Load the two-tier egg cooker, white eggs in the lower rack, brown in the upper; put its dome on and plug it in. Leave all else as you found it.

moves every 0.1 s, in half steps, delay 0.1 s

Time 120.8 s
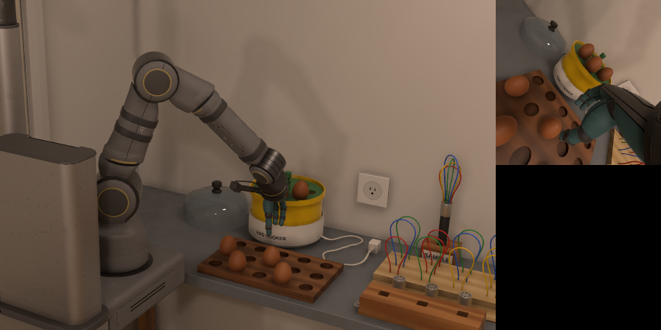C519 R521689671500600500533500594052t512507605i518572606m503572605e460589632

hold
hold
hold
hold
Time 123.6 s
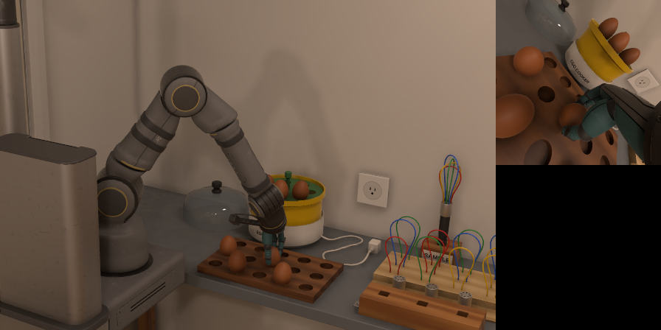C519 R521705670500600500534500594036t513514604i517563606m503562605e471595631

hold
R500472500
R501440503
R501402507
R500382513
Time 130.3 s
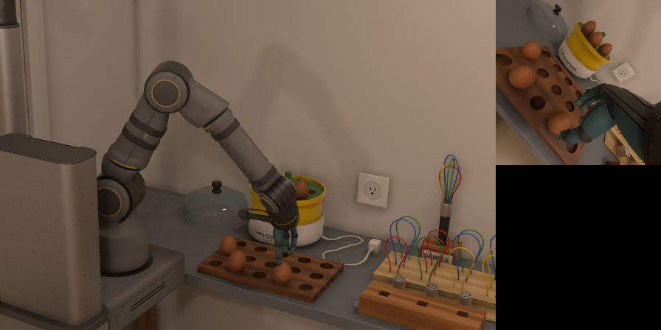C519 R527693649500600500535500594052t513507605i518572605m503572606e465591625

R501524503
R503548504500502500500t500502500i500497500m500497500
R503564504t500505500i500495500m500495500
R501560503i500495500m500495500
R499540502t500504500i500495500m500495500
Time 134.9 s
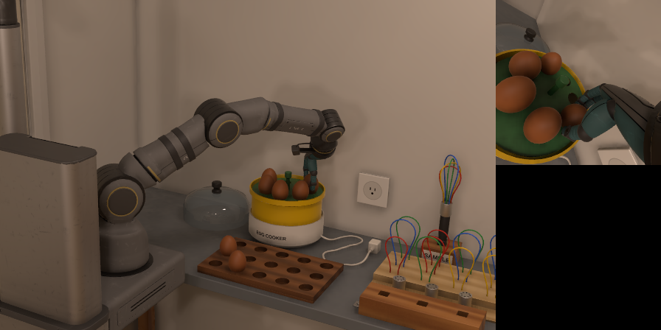C519 R547677722500600500488500599037t513513605i518563605m503562606e488618654

Rt500498500i500502500m500502500
Rt500498500i500502500m500503500
Rt500495500i500505500m500507500
Rt500496500
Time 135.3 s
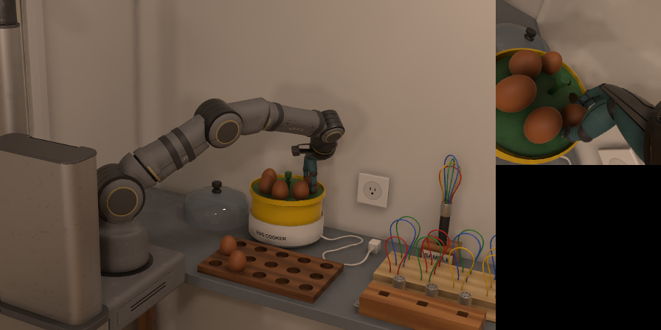C519 R547677722500600500488500599042t513511605i518566605m503565606e488618654

R500496500t500498500
R498476499
R496450495t500499500i500502500m500502500
R477426484
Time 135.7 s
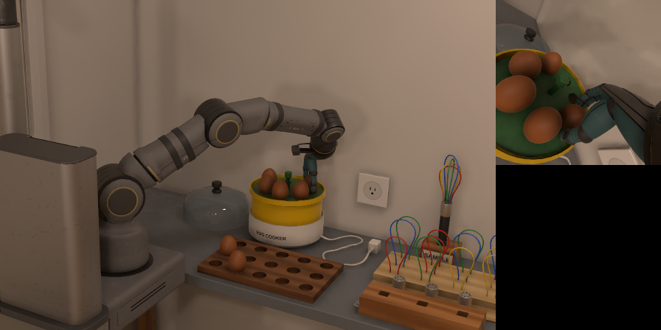C519 R547675722500600500488500599049t513508605i518570605m503570606e487617654

R456418468
R431440451500498500500
R413474437499494502500
R403506430499492502500
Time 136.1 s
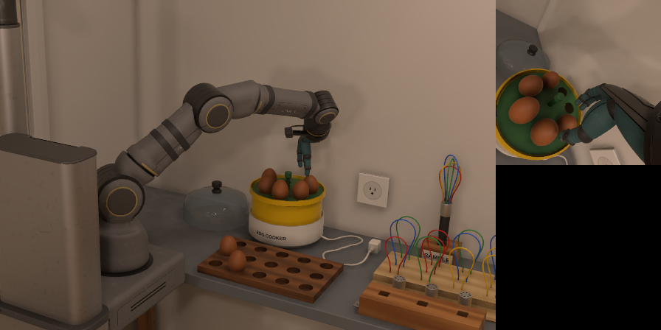C519 R538663715501600500488500599052t513507605i518571605m503572606e478602646

R402522429499492502500
R402528429499494502500
R402530429499494502500
R402532429499494502500
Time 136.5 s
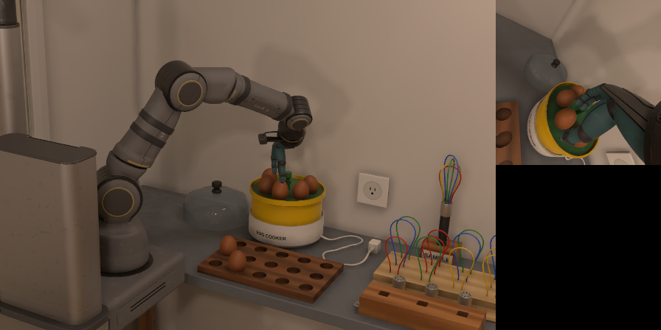C519 R521666703501600500484500599052t513507605i518571605m503572606e464591638

R403534430499492502500
R408546434499492502500
R414560440499492502500
R433582452
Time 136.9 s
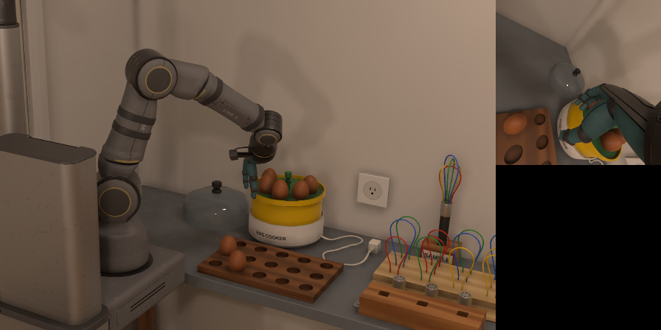C519 R504673690501600500479500598052t513507605i518571605m503572606e451587634

R451596464
R473592479
R485574490
R495544497
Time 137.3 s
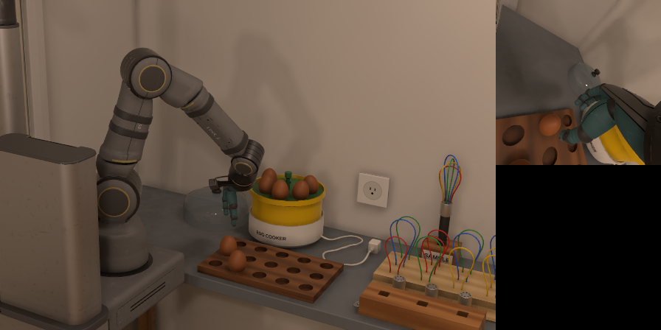C519 R495689684500600500478500598052t513507605i518571605m503572606e456588634

R500520500
hold
hold
hold
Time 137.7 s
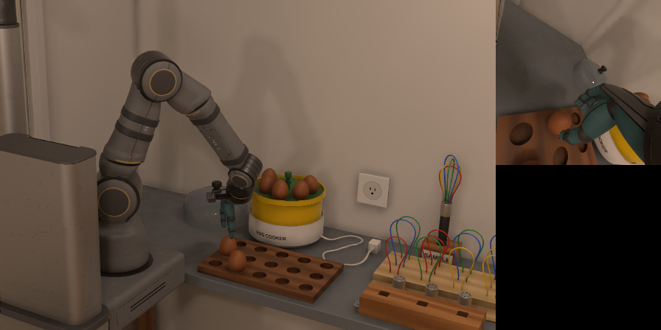C519 R495693684500600500478500598052t513507605i518571605m503572606e458588634

R504524502
R504548502t500503500i499497500m500497500
R504564502t500505500i499495500m500495500
R502560501m500495500
R502540501t500505500i500495500m500494500
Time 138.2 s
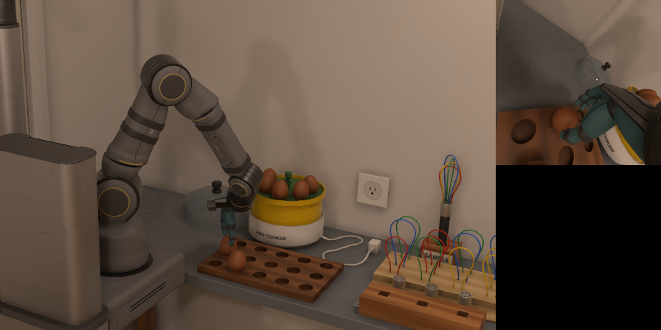C519 R495701684500600500478500597045t513510605i517568605m503568606e466592635

Rt500504500i500495500m500494500
Rt500504500i500495500m500494500
Rt500499500i501500500m500494500
hold
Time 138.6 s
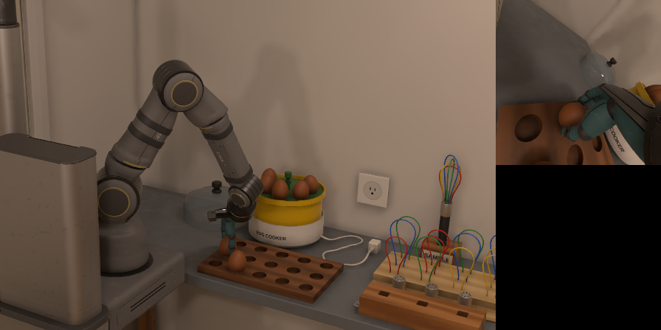C519 R495705684500600500478500597038t513513605i517564606m503562606e468593635

R500500500t500504499i500497499m500498499
Rt500509499i499494499m500497498
R500496500t500506500i499496500m500498499
R500472500i500496500
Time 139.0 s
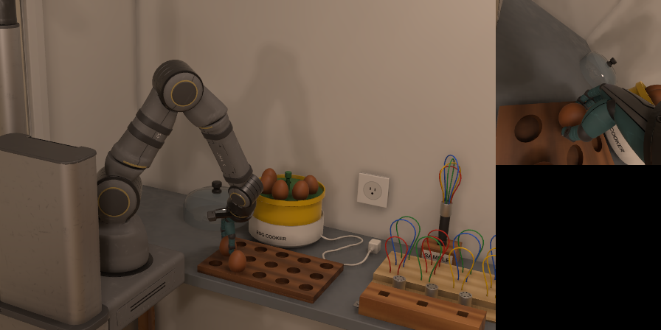C519 R495705684500600500478500598036t513514604i518564605m503561605e468593635

R502444501t500507499i500495499m501497499
R503410504t500508499i500495499
R506388510
R514380521t501510498i500495499m500497499
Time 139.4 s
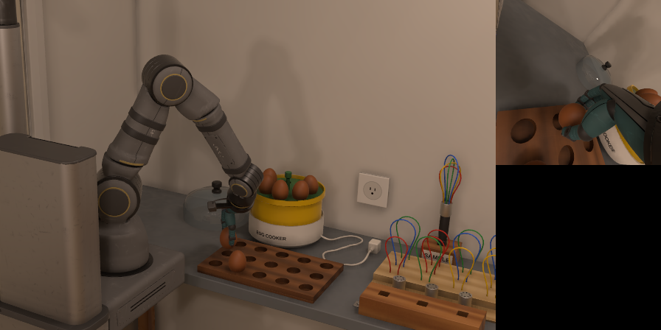C519 R495694684500600500478500598036t513513605i518563605m504561605e457588635

R523382534500502500500t501511498i500494499m500496499
R534396551500510500500
R543410565500520500500
R553428581500530500500
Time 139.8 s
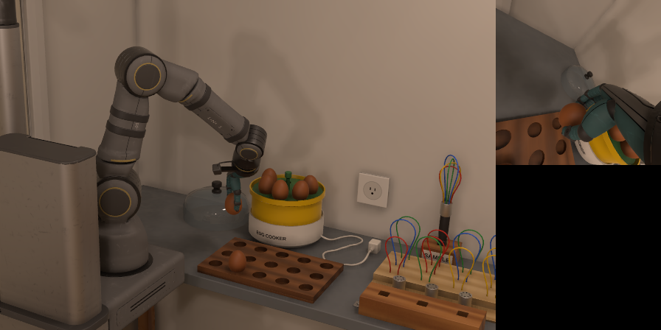C519 R500674691500600500481500598036t513514604i518563605m503561605e449586635

R560442592502536501500
R566456599502536501500
R569462601502534501500
R568466603501532498500
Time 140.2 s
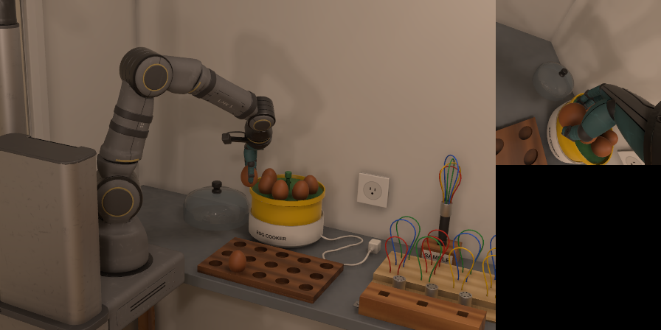C519 R510664707500600500502500600036t513514604i518563605m503561605e456588639

R570468604501532498500
R568468603501534498500
R567474602503534499500
R560494592503530499500
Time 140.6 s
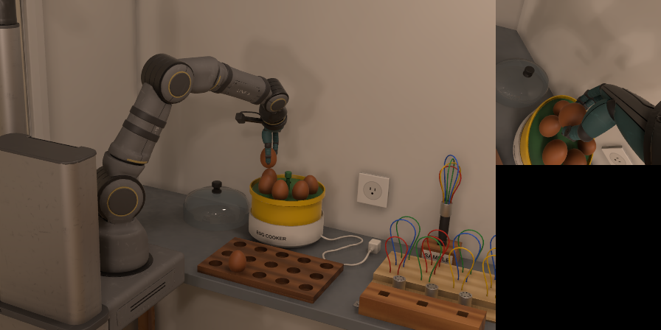C519 R523657725500600499522501598036t513514604i518563605m503561605e465594648

R551520576501524498500
R535544550
R518552525
R507540508501502498500
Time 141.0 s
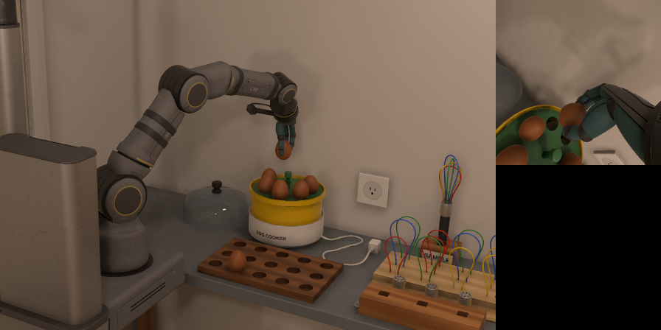C519 R531661738500600500534500594036t513514604i518563605m503561605e471602657

hold
hold
hold
hold
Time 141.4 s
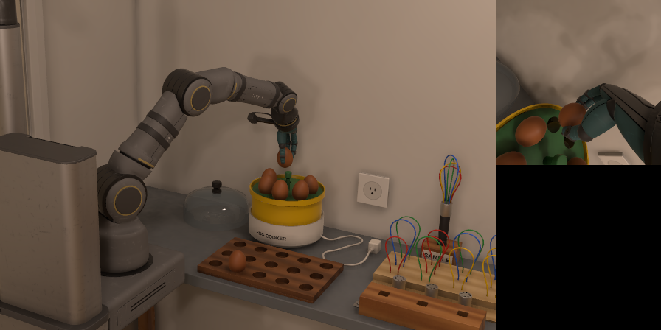C519 R531665738501600500535500594036t513514604i518563605m503561605e471602657

R503522499
R504544500499500502500
R504560500
R502556501
R500542500
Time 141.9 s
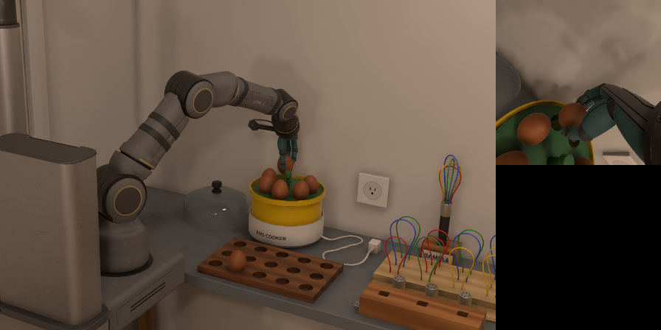C519 R532672738500600500535500594036t513514604i518563605m503561605e474605659

R500528500t501508499i500495499m500497499
R500514500t500503500i500498500m500499500
R500506500t500499500i500501500m500501500
Rt500499500i500501500
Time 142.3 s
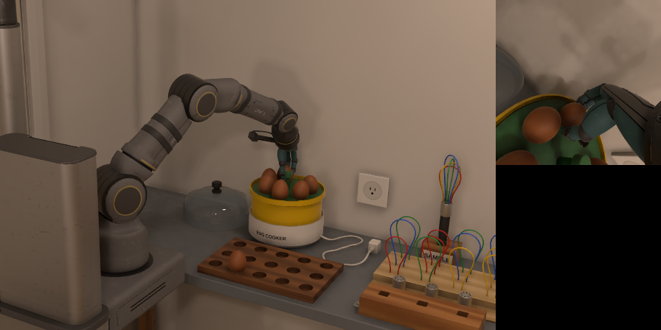C519 R532677738500600500535500594037t513513605i518564605m503561605e475606659

Rt500498500i500502500m500502500
Rt500498500i500503500m500503500
Rt500495500i500505500m500507500
Rt500497500m500507500
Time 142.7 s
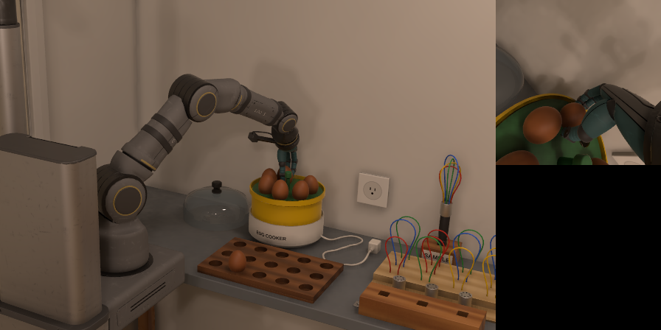C519 R532677738500600500535500594042t513511605i518567605m503564605e475606659

R500500500
hold
hold
Ri499500500
hold
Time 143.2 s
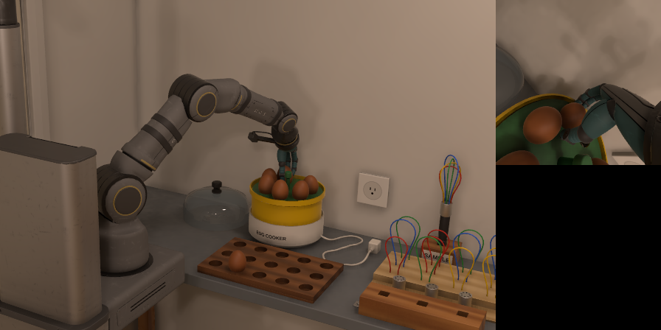C519 R532678739500600500535500594049t513508604i518570605m503570605e475606659

hold
R499472497
R497444492t500499500i500502500m500502500
R489418469
R478420443502498501500
R464446414502492501500t500499500
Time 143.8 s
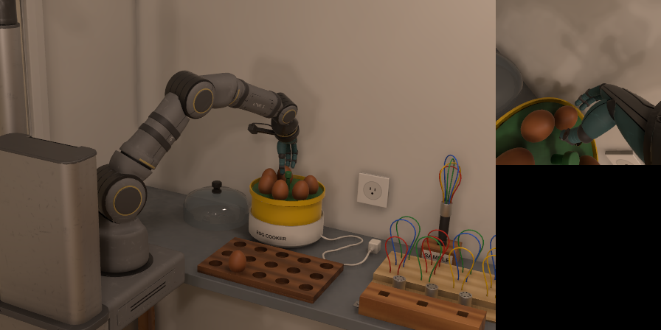C519 R530668736500600500535500594051t513508605i517571605m503572605e470600654

R458480395500484500500
R453508386497482501500
R452522383499482502500
R452530383499484502500
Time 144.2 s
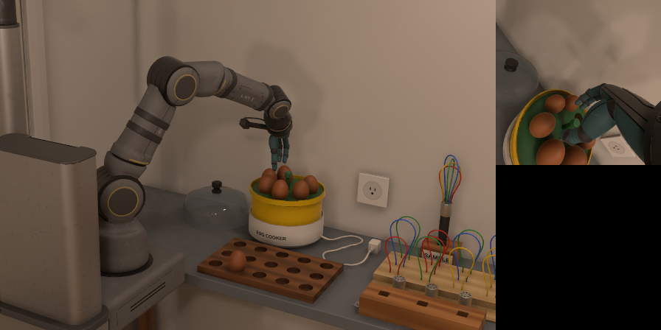C519 R523664717500600500527500596052t513507605i517572605m503572605e461591642

R452532383499486502500
R452532383499486502500
R452530383499486502500
R452532383499486502500
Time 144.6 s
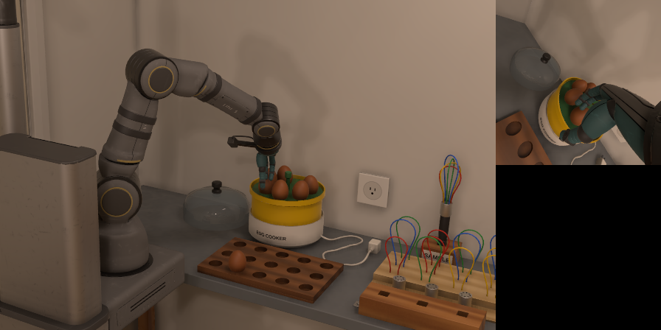C519 R514669697500600501518499598052t513507605i517572605m503572605e451586635

R454532384497486501500
R455536387499484502500
R457544392499482502500
R463566406499486502500
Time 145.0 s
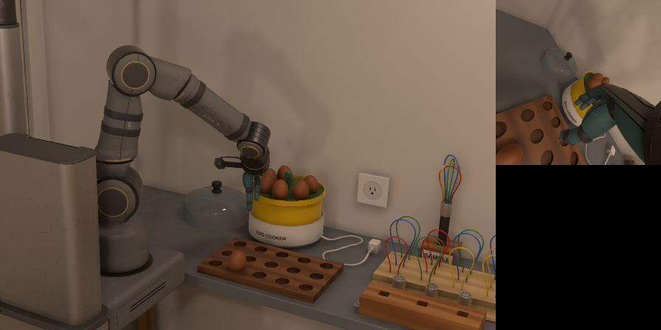C519 R506675676500600501509499600052t513507605i517572605m503572605e444585632

R470586428
R481588454
R491572478
R497544492
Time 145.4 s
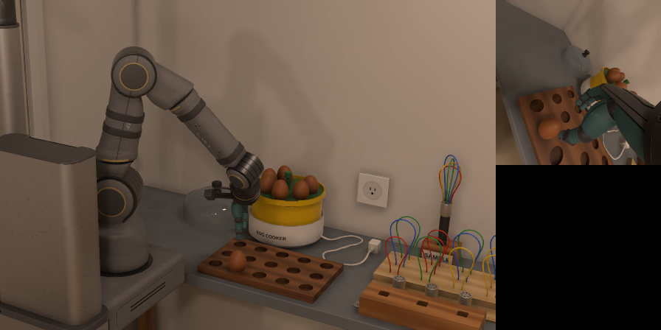C519 R501689664499600501505500600052t513507605i517572605m503572605e451586630

hold
hold
hold
R503524504
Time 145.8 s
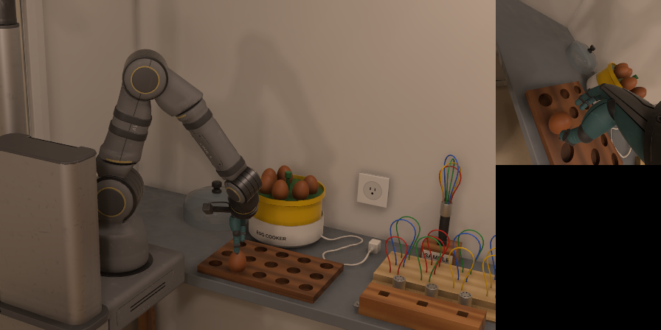C519 R500693663499600500505500600052t513507605i517572605m503572605e453587630

R504548505499500497500t500503500i500497500m500497500e546514490
R503564504t500505500i500495500m500495500
R502560501i500495500m500495500
R500540500t500505500i500495500m500495500
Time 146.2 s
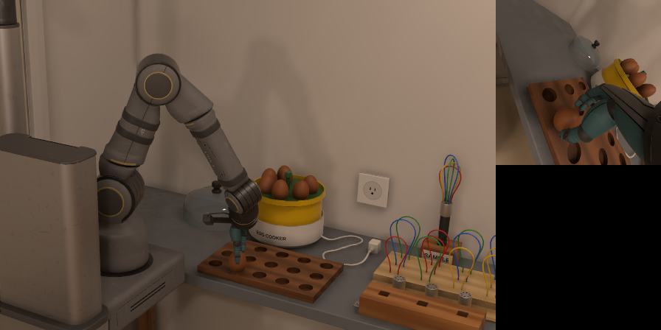C519 R501703664500600500505500600044t513511605i517568605m503568605e462590628

Rt500504500i500495500m500495500
Rt500504500i500495500m500495500
Rt500504500i501500500m500495500
Rt500499500i500501500m500495500
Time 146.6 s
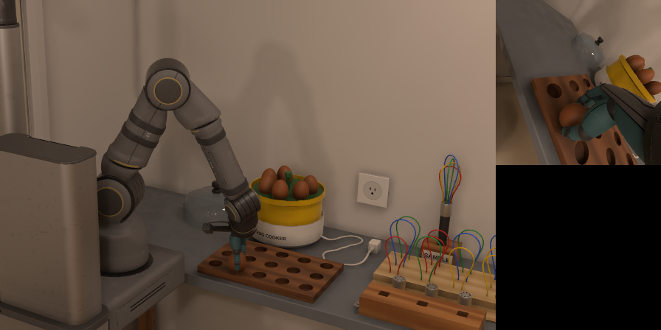C519 R501705664501600500505500600038t513513605i518564605m503563606e464591628

Rt500502500i500498500m500499500
Rt500507499i500495499m500498499
R502494501t500506499i500496500m500499499
R501470503t500506499
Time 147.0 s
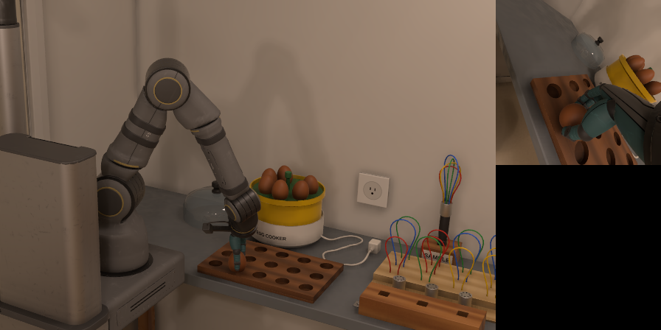C519 R501705664501600500505500600036t513514605i518564605m503562605e464591628

R503440506t500507499i500496500m500498499
R508408515i500495499
R516388526t501508499i500494499m500497499
R525386542500502500500t501509499
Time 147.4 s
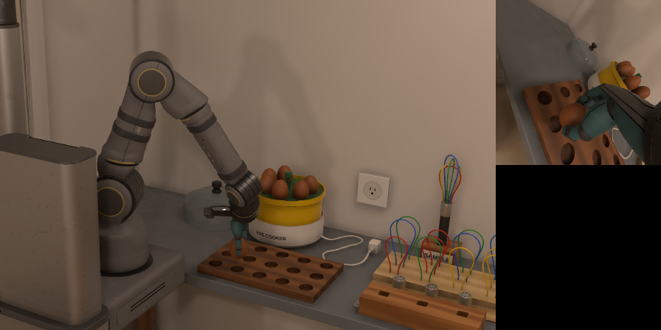C519 R502691666501600500505500600036t513514604i518564605m503562605e452586630

R533396558500506500500t501510498i499494499m500497499
R543416569502520501500i499493499
R547430578502534501500t501511498i499492499m501495499
R555442589502540501500
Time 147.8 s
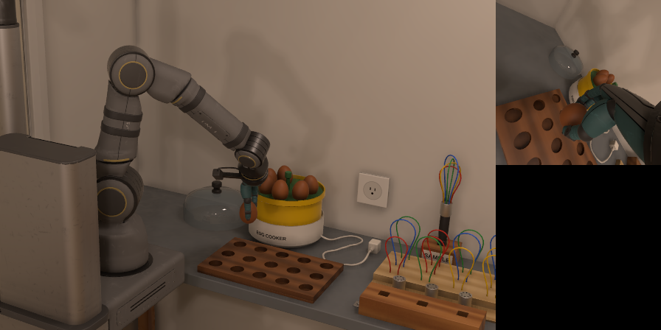C519 R509674677500600500515500599035t513515604i518564605m503562605e445585632

R559448600500540500500
R564454607500536500500
R565456610501534498500
R566456611503534499500
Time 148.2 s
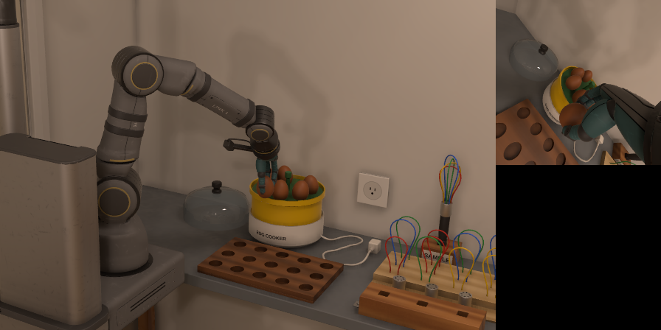C519 R520666695500600499537501593035t513515604i518563605m504562605e451586635

R567456609503534499500
R567456609503534499500
R566458608501536498500
R561462604501538498500
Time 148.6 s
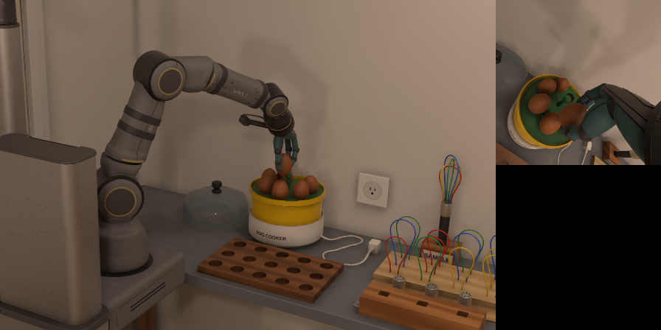C519 R531658715500600500555500583035t513515604i518563605m504562605e461591643

R558472597500538500500
R553502586500530500500
R546536573501520498500
R532560548499510497500
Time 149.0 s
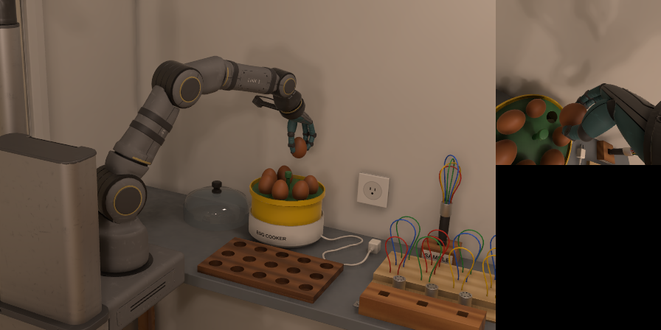C519 R541656731500600500570500571035t513515604i518563605m504562605e468599656

R517564524
R506546505
R503522499
hold
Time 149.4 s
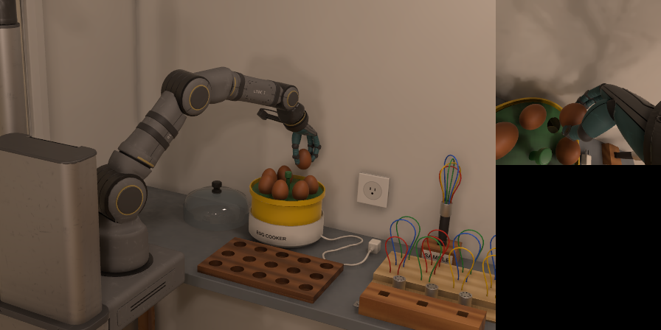C519 R543665734501600500572500570035t513515604i518563605m504562605e471603660

hold
R504522497502500501500
R505544496
R505560496
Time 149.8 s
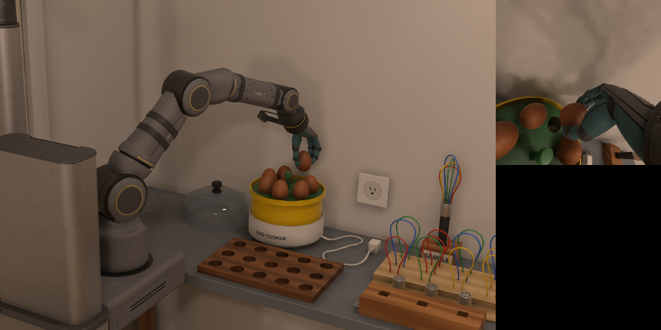C519 R543668734500600500572500570035t513515604i518563605m504562605e472604660

R501556498
R500542500500502500500
R500528500t500508499i500494499m500497500
R500514500t500503500i500498500m500499500
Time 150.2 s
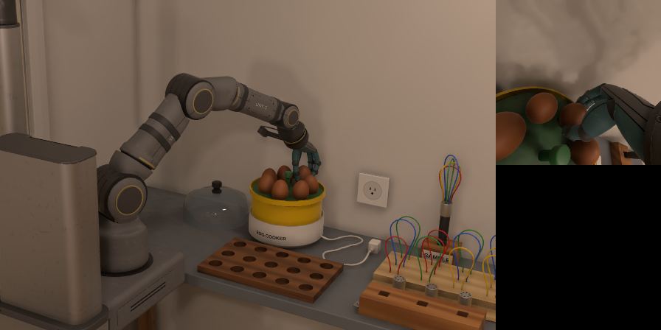C519 R543677734500600500572500569035t513515604i518563605m504562605e473606661

R500506500t500499500i500501500m500501500
Rt500499500i500502500
Rt500498500i500502500m500502500
Rt500498500i500502500m500503500
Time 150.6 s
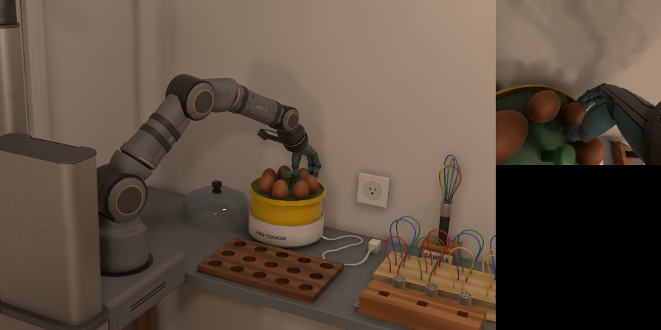C519 R543678734500600500572500569039t513513604i518566606m504563605e473606661

Rt500495500i500505500m500507500
Rt500496500
hold
Ri500501500
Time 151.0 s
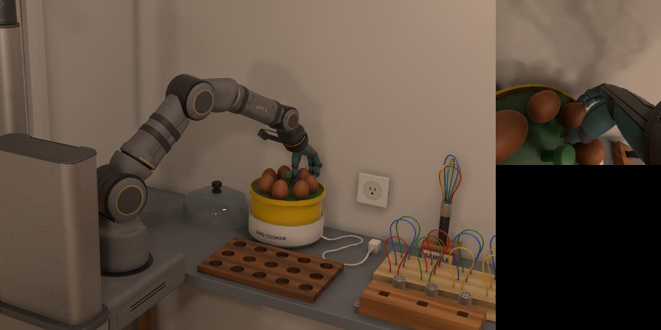C519 R543678734500600500572500569049t513509604i518570606m504570605e473606661

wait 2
R498474499
R493448501
R474424507
R450422515499498502500t500503500i500498500m500497500
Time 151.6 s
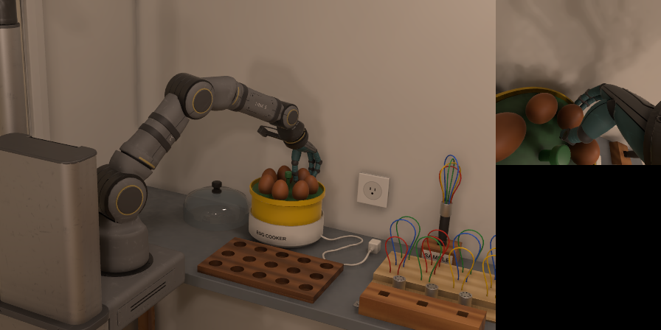C519 R543672734500600500572499569049t513508604i518570606m504570605e471603660

R420444524499492502500t500505500i500496500m500496500
R402476528500488500500t500502500i500499500m500499500
R390510531500486500500t500506500i500497500m500498500
R389524532500486500500t500501500i500499500m500499500
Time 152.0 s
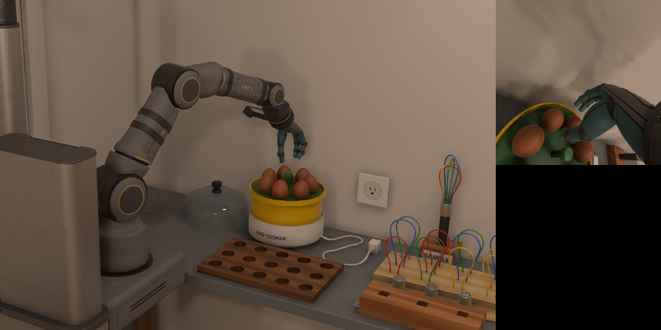C519 R528664738500600500569500573044t513512604i518568606m504568605e462597658

R389530532499488502500t500505500i500496500m500498500
R389532532499488502500t500499500i500499500
R389534532500488500500
R389532532500488500500
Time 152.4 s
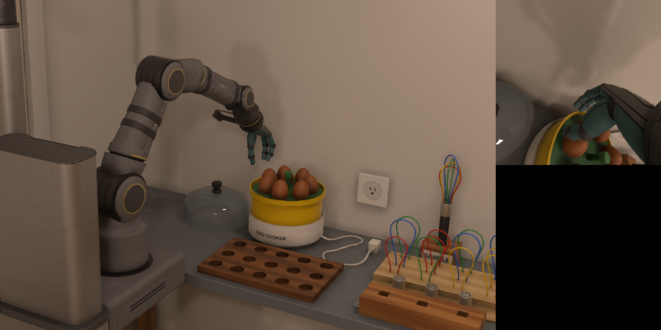C519 R508669744500600500563500578039t513514604i518565606m504566605e454594659

R391532532500488500500
R397534530499488502500
R424538521
R452540514
